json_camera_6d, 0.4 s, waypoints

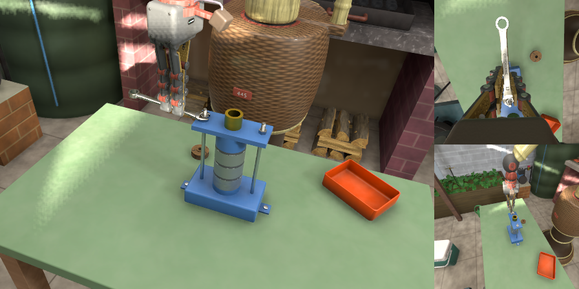R -75 -80 648, -8 79 61, 46 -51 72, 14. Camera 547, 6 -78 -62
{"arm": {"position": [-0.075, -0.080, 0.648], "rotation": [-0.885, -0.335, 0.324, 0.460, -0.514, 0.724], "gripper": 0.014}}

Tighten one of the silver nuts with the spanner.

{"arm": {"position": [-0.064, -0.088, 0.660], "rotation": [-0.791, -0.415, 0.450, 0.609, -0.466, 0.641], "gripper": 0.000}}
